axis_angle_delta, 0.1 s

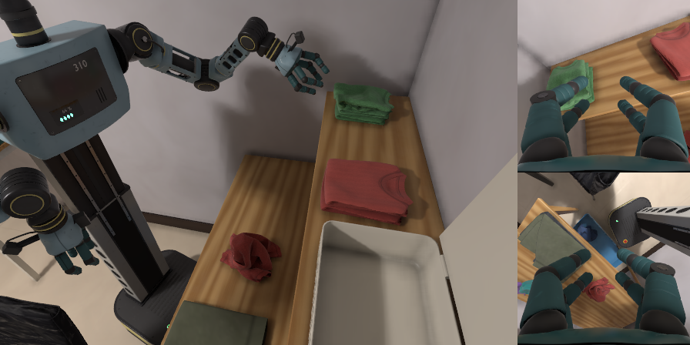R 287 -233 359, -5 3 -100, -89 44 5, 33, tips 18 -24 131, 19 25 131, -19 24 131, -19 -24 131. L 570 433 548, 82 22 -53, 8 -96 -27, 40, tips 19 28 131, 19 -28 131, -19 -28 131, -19 28 131. Base. Camera 828 -333 921, -39 63 -67, 87 49 -5

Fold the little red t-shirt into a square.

right position: 0.0 0.0 0.0; rotation: 0.95 -0.31 -0.05 0.1; gripper: 3.3; index: 0.0 0.0 0.0; middle: 0.0 0.0 0.0; ring: 0.0 0.0 0.0
left position: -0.9 -2.7 0.1; rotation: -0.79 -0.31 0.53 10.3; gripper: 4.0; thumb: 0.0 0.0 0.0; index: 0.0 0.0 0.0; middle: 0.0 0.0 0.0; ring: 0.0 0.0 0.0
base: 0.0 0.0 0.0
